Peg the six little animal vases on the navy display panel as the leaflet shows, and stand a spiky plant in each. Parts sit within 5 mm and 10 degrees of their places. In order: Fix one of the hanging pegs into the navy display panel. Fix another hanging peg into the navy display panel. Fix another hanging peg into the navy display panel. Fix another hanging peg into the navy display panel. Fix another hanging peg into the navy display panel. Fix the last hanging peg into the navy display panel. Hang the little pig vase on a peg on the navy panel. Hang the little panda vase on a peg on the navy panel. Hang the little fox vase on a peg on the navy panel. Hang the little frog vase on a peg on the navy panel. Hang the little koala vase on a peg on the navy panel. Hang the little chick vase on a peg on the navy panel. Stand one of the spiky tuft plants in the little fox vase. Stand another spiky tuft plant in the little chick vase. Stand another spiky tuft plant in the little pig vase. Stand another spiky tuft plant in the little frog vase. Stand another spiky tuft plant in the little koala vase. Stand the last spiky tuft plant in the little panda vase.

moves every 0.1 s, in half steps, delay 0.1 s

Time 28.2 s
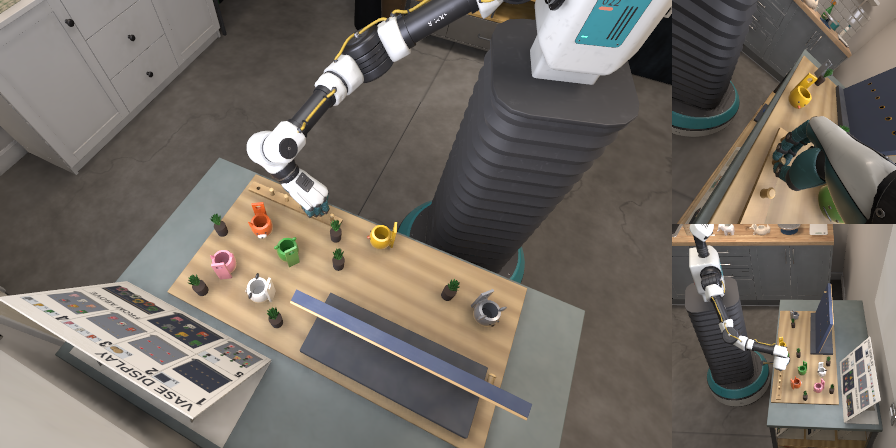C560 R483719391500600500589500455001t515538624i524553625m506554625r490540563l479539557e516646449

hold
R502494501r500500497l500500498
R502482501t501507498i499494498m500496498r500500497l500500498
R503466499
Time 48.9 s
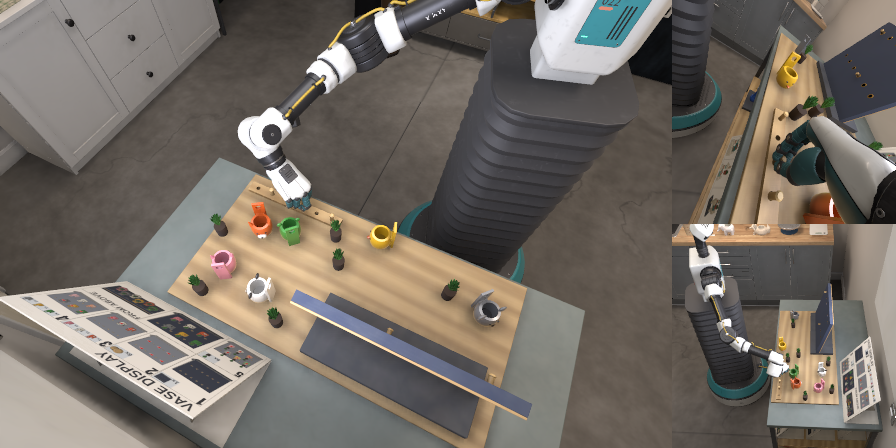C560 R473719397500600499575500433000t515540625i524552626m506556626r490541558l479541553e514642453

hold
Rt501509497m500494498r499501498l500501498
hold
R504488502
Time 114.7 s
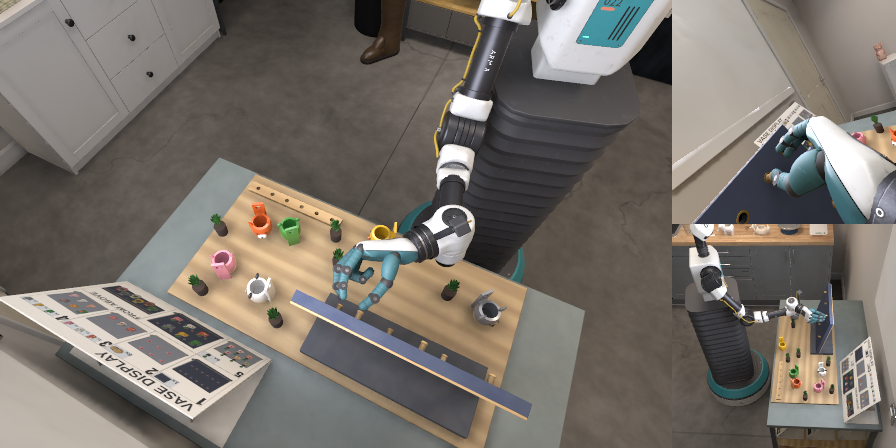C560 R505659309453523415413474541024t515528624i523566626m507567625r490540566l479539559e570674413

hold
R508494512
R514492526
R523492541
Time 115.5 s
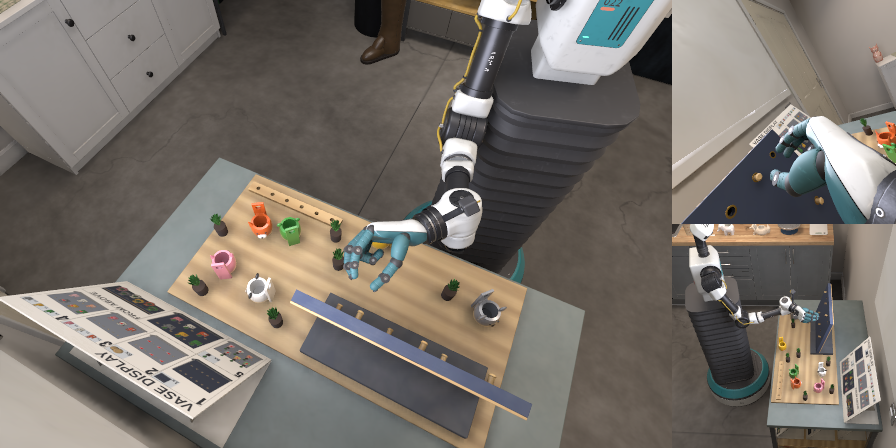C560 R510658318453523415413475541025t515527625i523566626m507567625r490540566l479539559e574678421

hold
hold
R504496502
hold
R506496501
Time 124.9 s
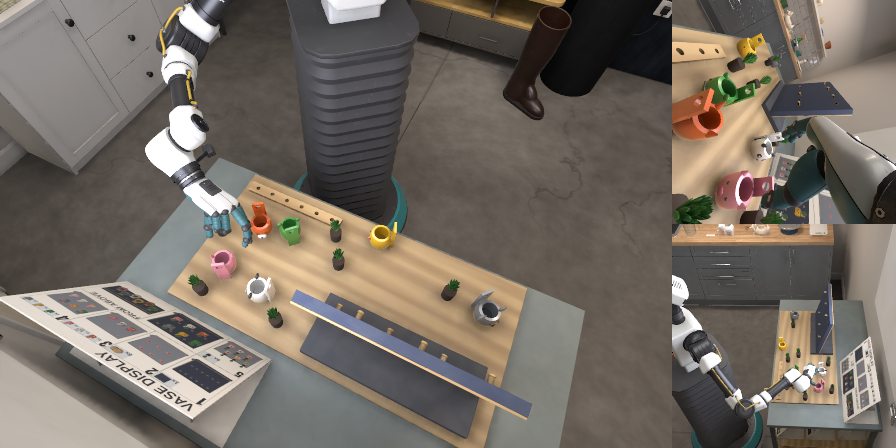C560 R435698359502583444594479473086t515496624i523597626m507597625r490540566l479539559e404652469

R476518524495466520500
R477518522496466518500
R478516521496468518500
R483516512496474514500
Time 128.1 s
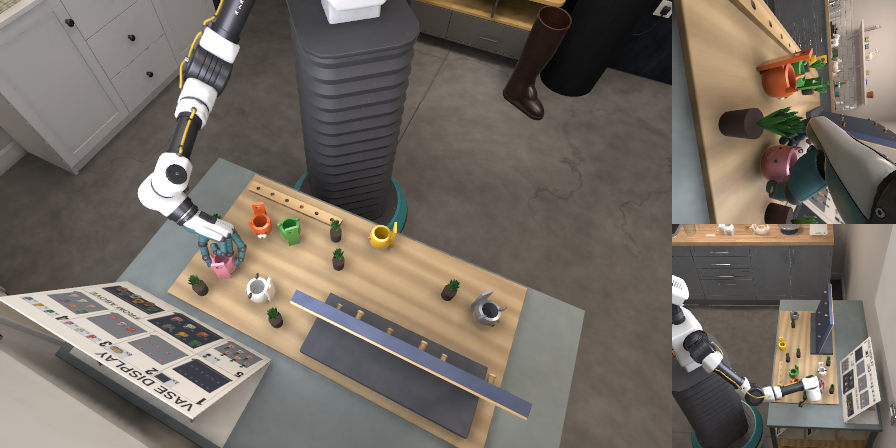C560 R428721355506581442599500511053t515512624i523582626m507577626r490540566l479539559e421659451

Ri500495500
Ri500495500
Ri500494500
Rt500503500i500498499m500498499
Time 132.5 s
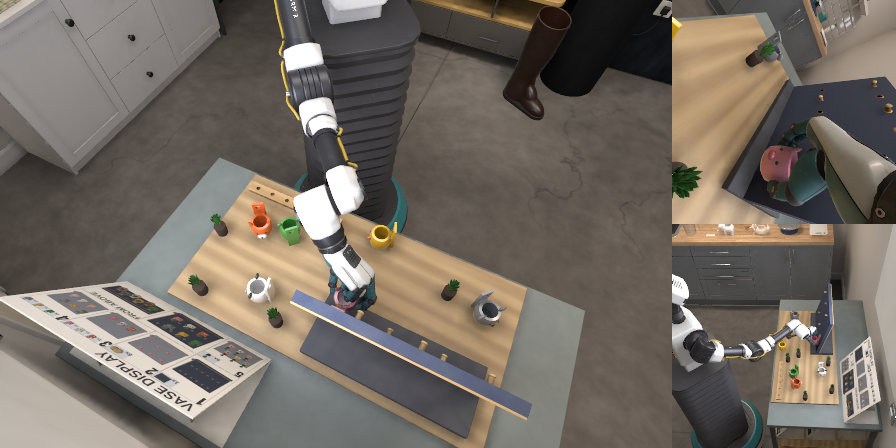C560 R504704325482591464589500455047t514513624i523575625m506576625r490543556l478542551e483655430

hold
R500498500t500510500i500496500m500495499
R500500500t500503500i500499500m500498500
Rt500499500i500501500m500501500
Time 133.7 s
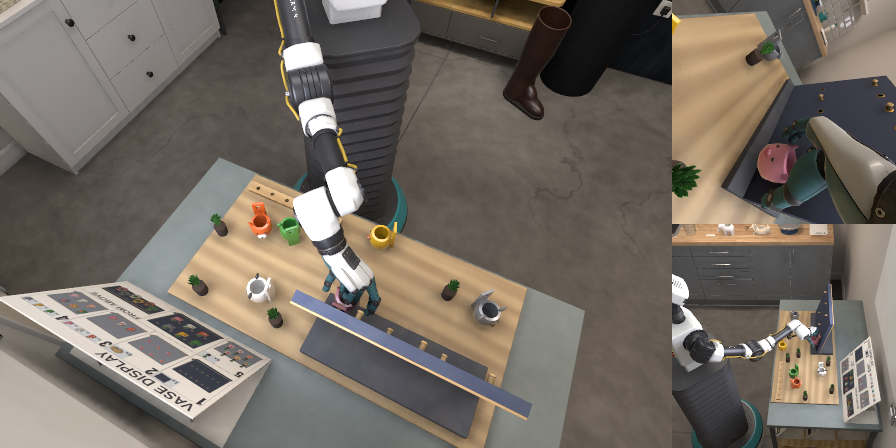C560 R503704325482591464589500455087t515496625i524597625m506598625r490541562l478540556e483655430

hold
Rr500500502l501500501
Rr500500502l501500501
R506492511
R514486528l500499501
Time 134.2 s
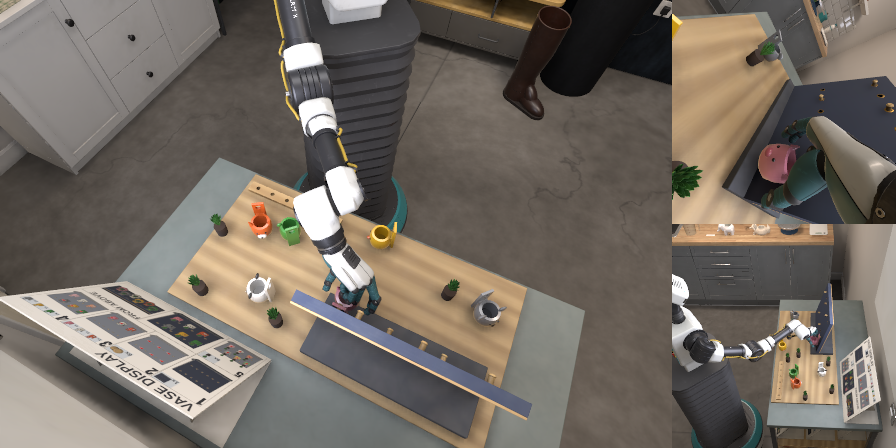C560 R504704325482591464589500455087t515496625i524597625m506598625r490541564l479540559e483655430

R520480544501502498500r500499501
R519474555502504496500
R499464550504508491500
R468452538511516481500
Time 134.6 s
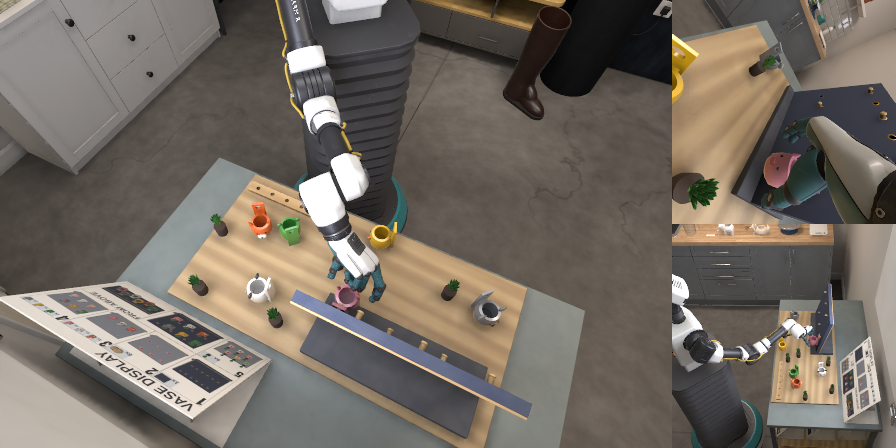C560 R507701333483592464589499454087t515496625i524597625m506598625r490540566l478539560e485662438

R436450520513524475500
R422458509516526474500
R420472501517526477500
R422482498517528477500
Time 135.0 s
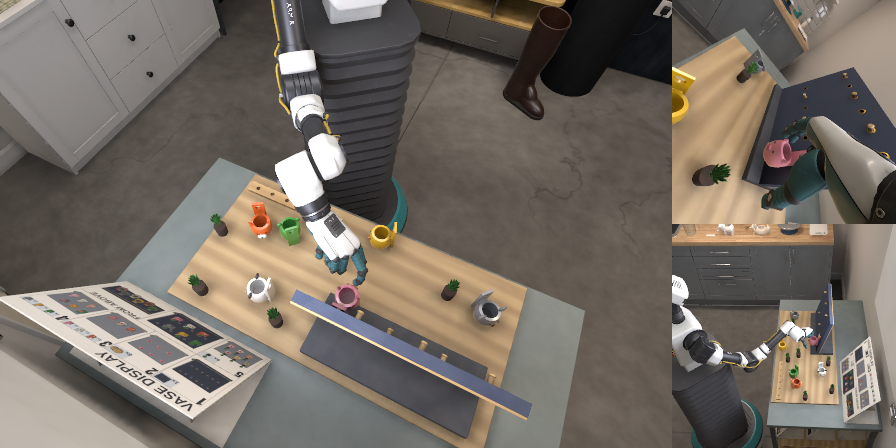C560 R494692339494597475578489439087t515496625i524597625m506598625r490540566l478539560e471666440

R426490495516530479500
R426496493516530479500
R427504491515528481500
R427510491515530481500
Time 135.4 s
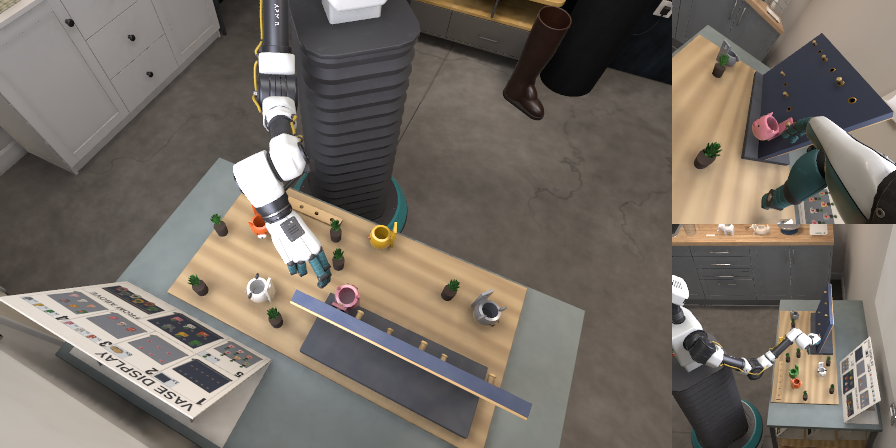C560 R479691338506599487561486422087t515496625i524597625m506598625r490540566l478539560e458665438

R429512492514530480500
R431514493514530478500
R432516496514530478500
R434516496514530480500
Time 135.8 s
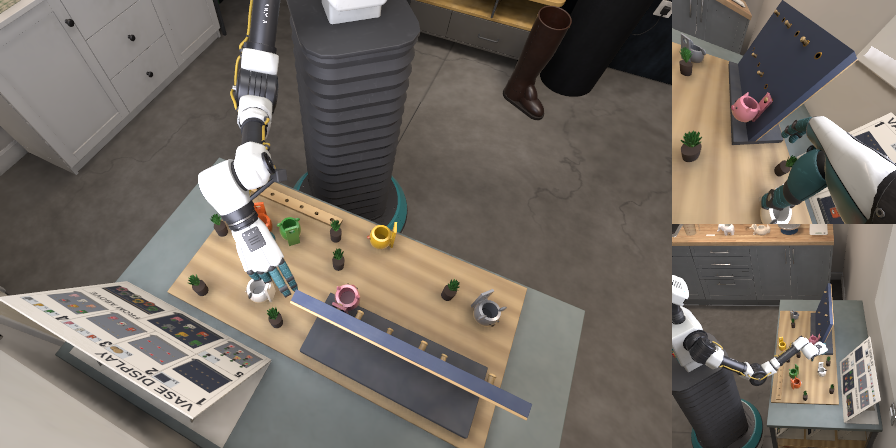C560 R464695336519598495541488410087t515496625i524597625m506598625r490540566l478539560e447662438

R435518499514528480500
R436520500514528478500
R440520501514528478500
R442520502514530480500
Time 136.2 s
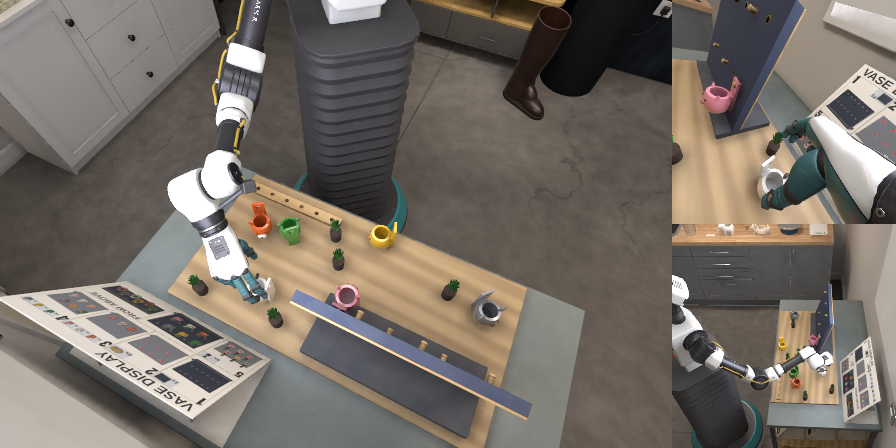C560 R451699335534594500520493402087t515496625i524597625m506598625r490540566l478539560e439659438

R453520503513526482500
R471522507511520485500
R487514505506512492500
R498506504
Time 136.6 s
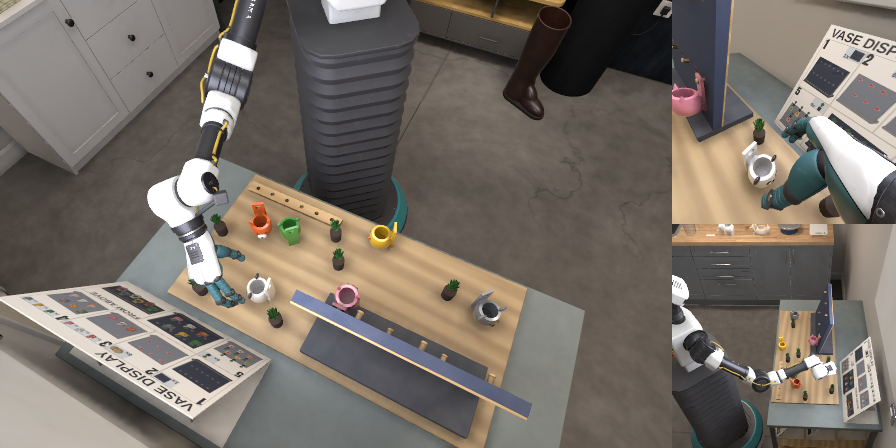C560 R443704336545589501504500400087t515496625i524597625m506598625r490540566l478539560e436657438

hold
hold
hold
hold
hold
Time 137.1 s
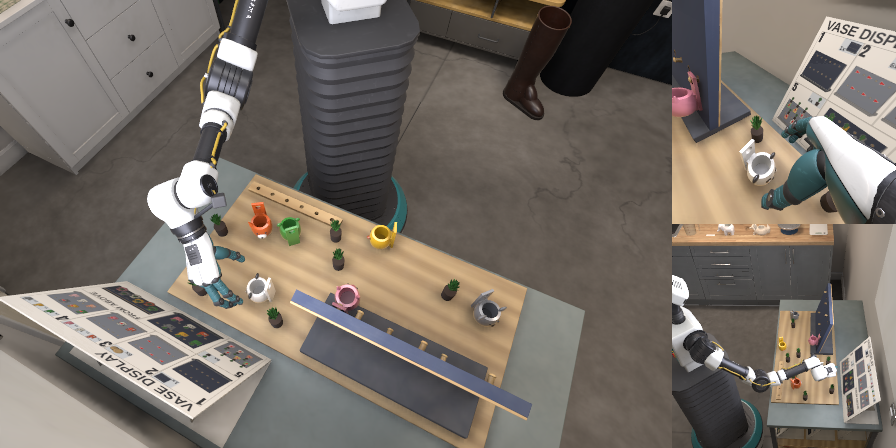C560 R442705336546589501502500400087t515496625i524597625m506598625r490540566l478539560e436657438

R502494501
hold
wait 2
R514520502t500504500i500495500m500495500
R527544503499500497500
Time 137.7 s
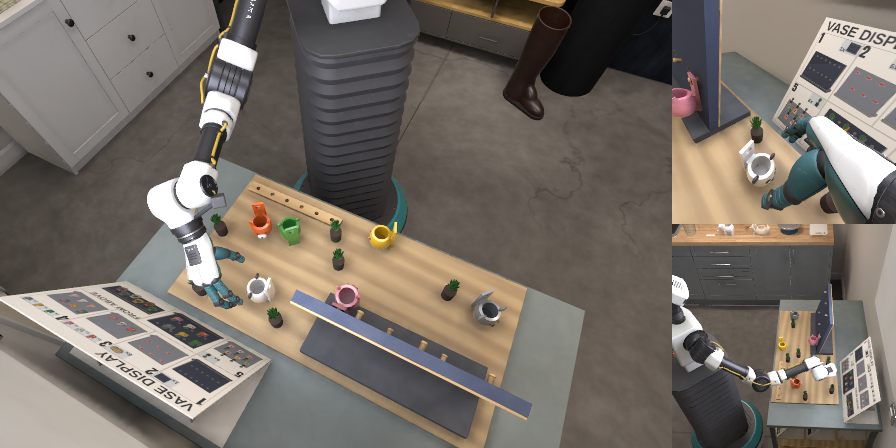C560 R442705335546589501502500400086t515496625i524597625m506598625r490540566l478539560e437657438

R531554503t500504500i500495500m500495500
R527548503t500503500i500495500m500495500
R523538504t500504500i500495500m500495500
R520528505i500495500m500495500
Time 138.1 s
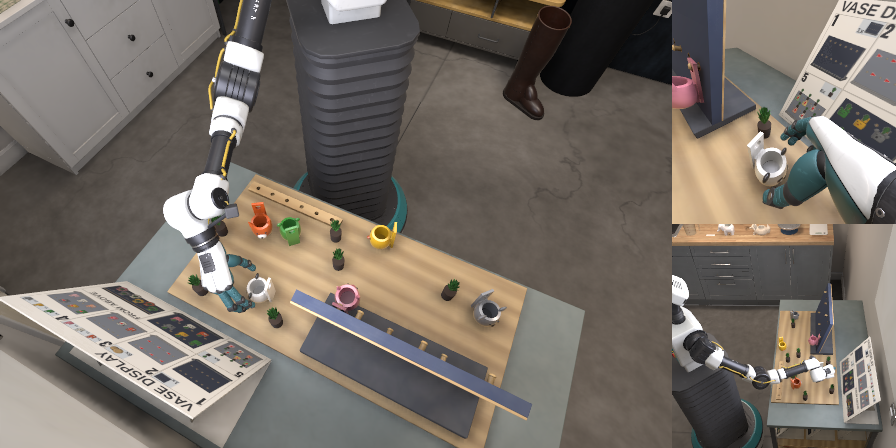C560 R448716335547588501502500400073t515501625i524589625m506590625r490540566l478539560e442658436

R512516503t500503500i500495500m500495500
R507508503t500503500i500495500m500495500
R505500502t500503500i500495500m500495500
Rt500503500i500495500m501495500
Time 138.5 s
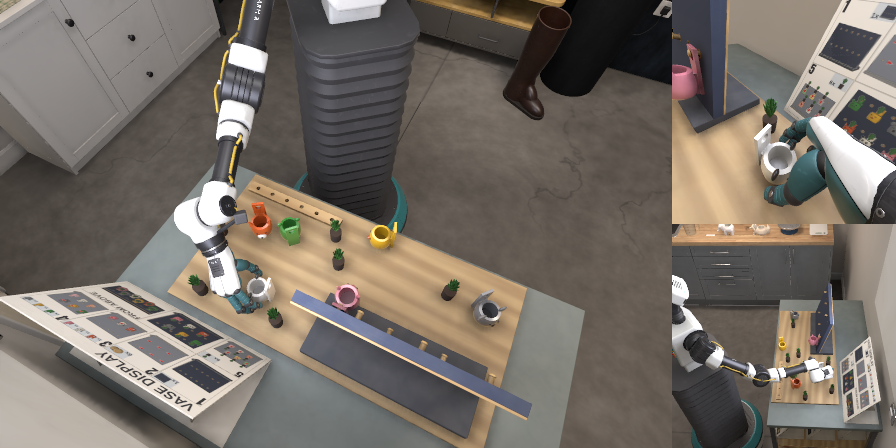C560 R450720335547588501502500400063t515505625i524583625m506584625r490540566l478539560e444658435

Rt500503500i500495500m501495500
Rt500503500i500495500m500495500
Rt500504500i500495500m500495500
Rt500504500i500495500m500498500
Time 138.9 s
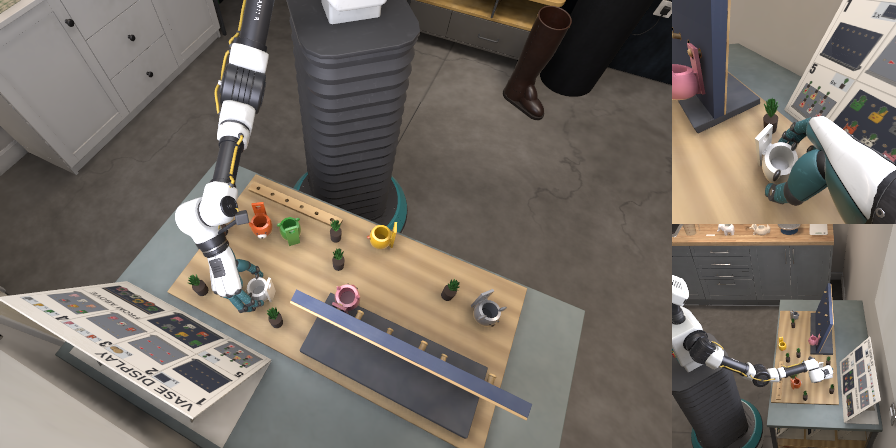C560 R451720335547588501502500400054t515509625i524577625m506578626r490540566l478539560e444658435

Rt500504500i500495500m500501500
Rt500500499i500499500
Rt500504499i500498499m500497499
Rt501509500i499496499m500494499r500501498l501501498
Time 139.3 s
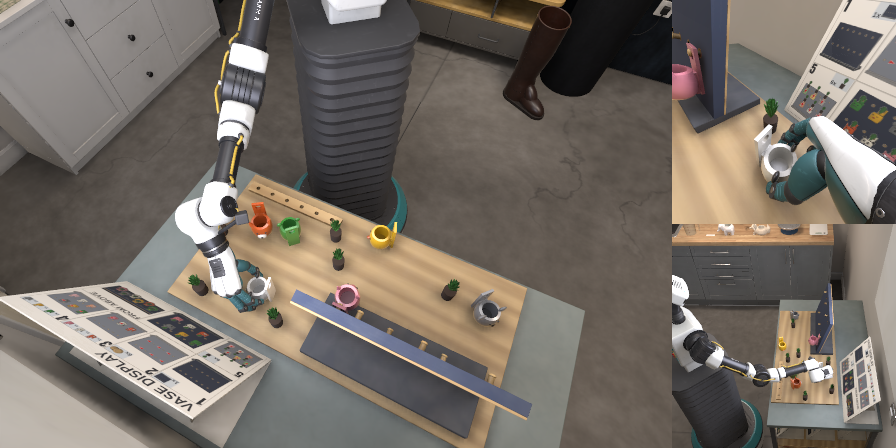C560 R451720335547588501502500400050t515511624i524575626m506578626r490540566l478539560e444658435

Rt501512500i499494499m500493499r500500497
R501496503i499494499r500500497l501501497
Rt501512499i499492499m500493499r500500497
Rr500500497l500500498
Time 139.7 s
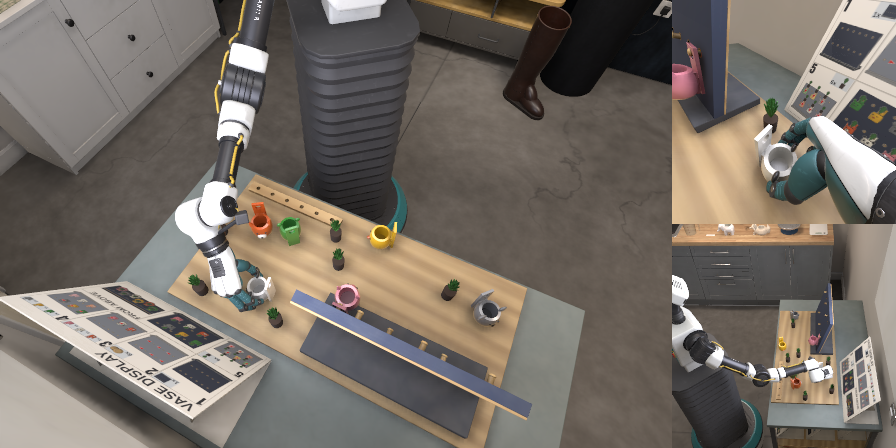C560 R451720335547588501502500400047t515512625i524574625m507575625r490540563l479540557e444658435

R502494505r500500497l500500498
R502478505
R502458510503502499500i500493499r500501497l500501498
R504440521505504498500
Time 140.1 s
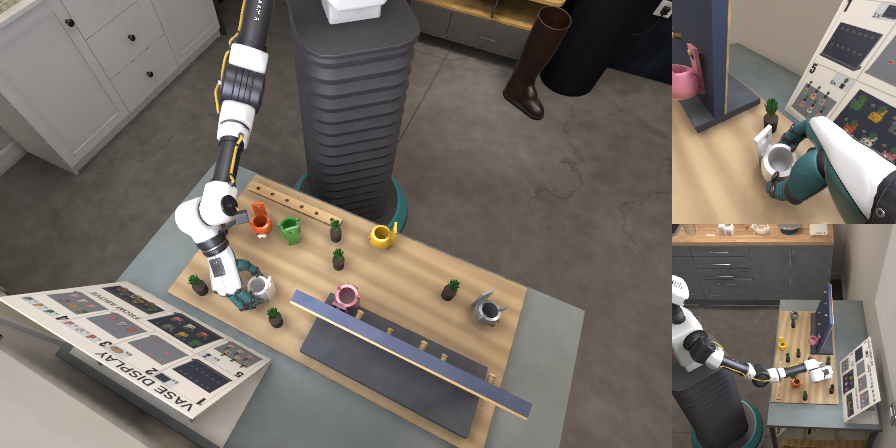C560 R451718336547588501502500400047t515512625i523573625m507574626r490540560l479540554e443660437

R508434541510504498500r500501498l500501498
R511426553512506499500
R513420559512508499500r500501498l500501498
R514416566512508499500
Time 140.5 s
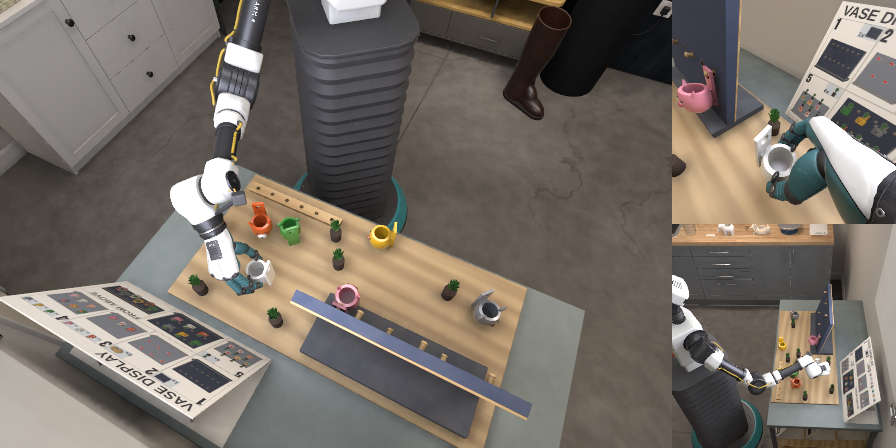C560 R452705344548588505497507400047t515512625i524573625m507574626r490541557l478541552e435665448

R517416569513508499500
R519422565513508501500r499501499
R517428560511508500500
R516440553509508500500
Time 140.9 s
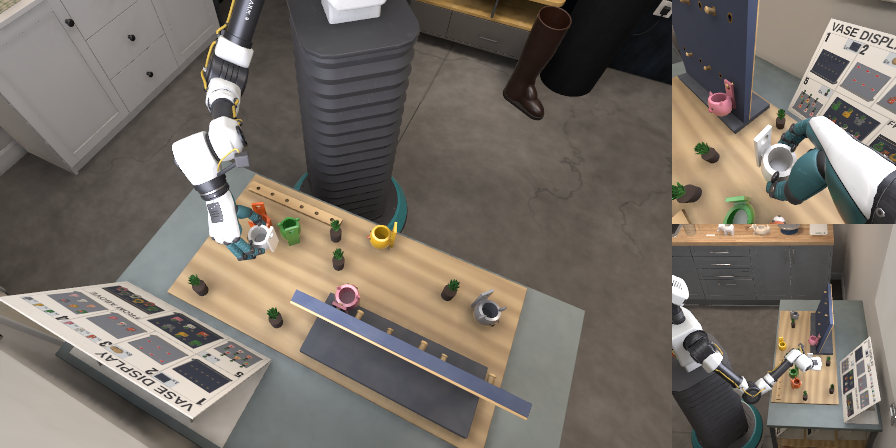C560 R455691356548587508491514401047t515512625i524573625m507574626r490542556l478542551e428666455

R513452543506506501500
R508470526
R505486509503500499500
hold
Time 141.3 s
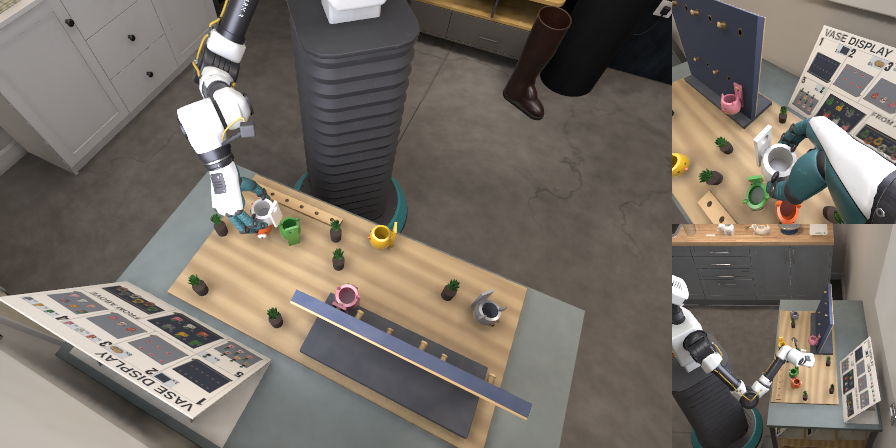C560 R457681365548587509487518403047t515512625i524573625m507574626r490543555l478542551e423664459

hold
hold
hold
R500496500
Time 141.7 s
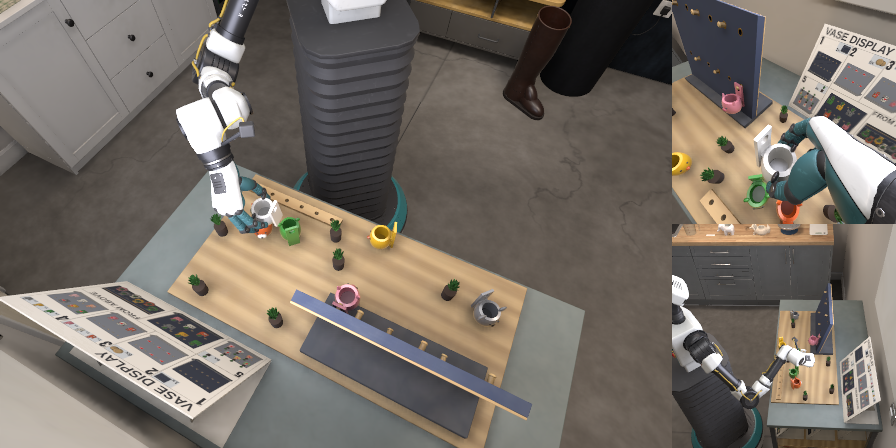C560 R457681365548587510487519403047t515512625i524573625m507574626r490543555l478542551e423664459

hold
hold
hold
B501501500
B504505500
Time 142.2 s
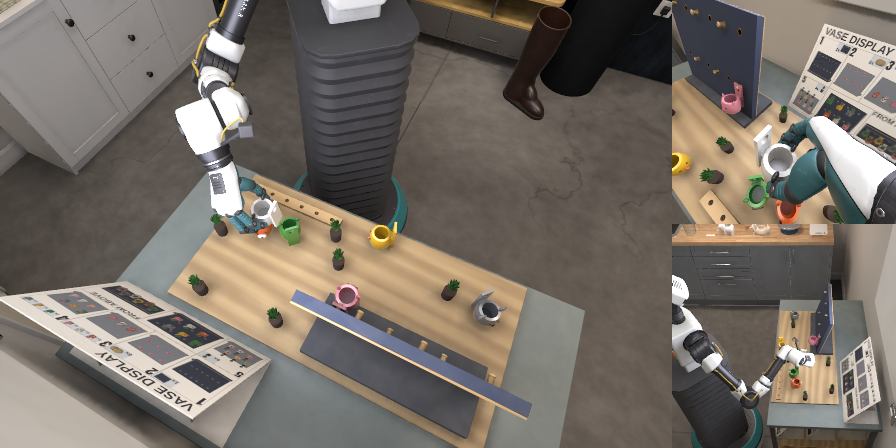C560 R457681364548587510487519403047t515512625i524573625m507574626r490543555l478542551e423664458

B510511500
B515518500
B520524500
B524530500
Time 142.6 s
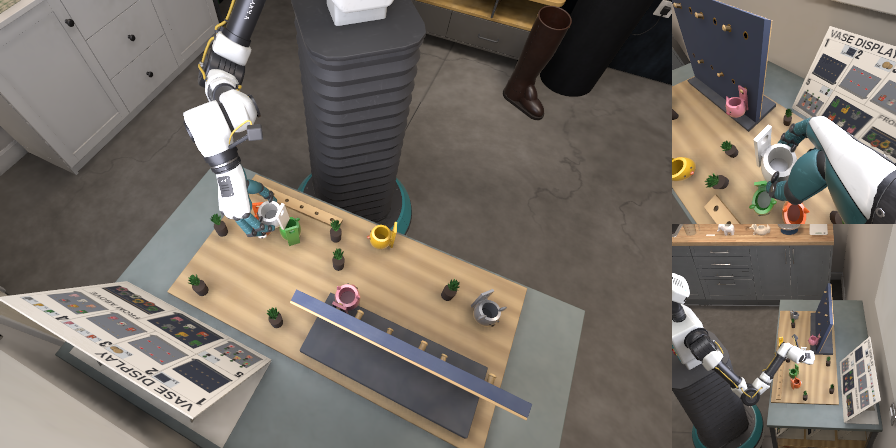C560 R463681362549587510487519403047t515512625i524573625m507574626r490543555l478542551e428664456

B529535500
B533539500
B537543500
B539546500
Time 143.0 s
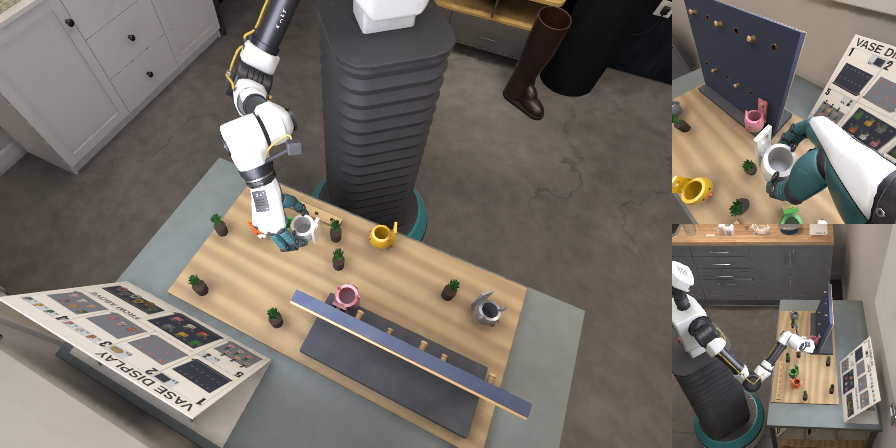C560 R481681353548587510487518403047t515512625i524573625m507574626r490543555l478542551e445664447

B542550500
B543552500
B545554500
B546555500
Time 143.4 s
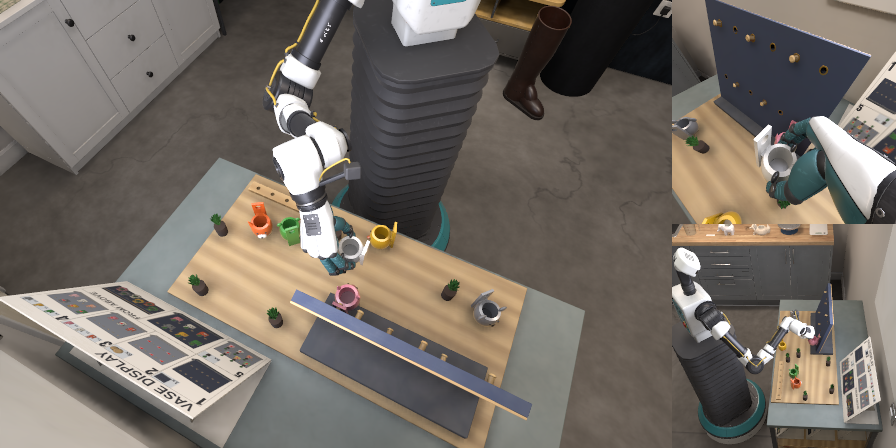C560 R510681338548587510487519403047t515512625i524573625m507574626r490543555l478542551e476664432

B547556500
B546555500
B545554500
B544553499
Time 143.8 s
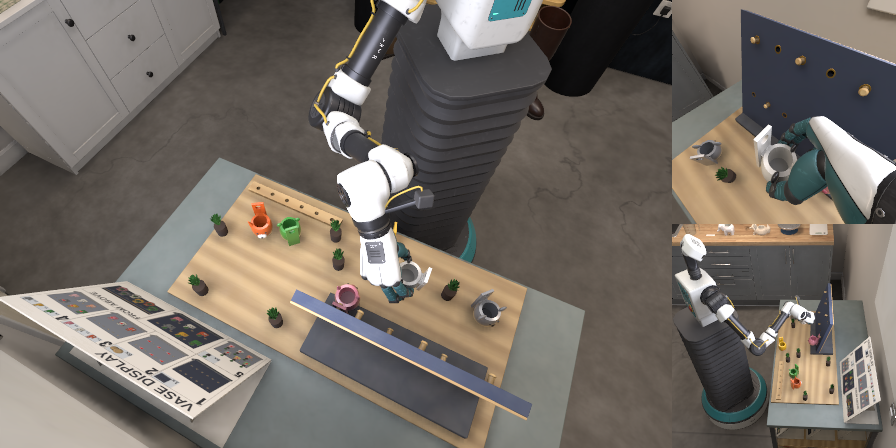C560 R538681324548587510487519403047t515512625i524573625m507574626r490543555l478542551e504664418

B542550499
B539547500
B536543500
B532538500
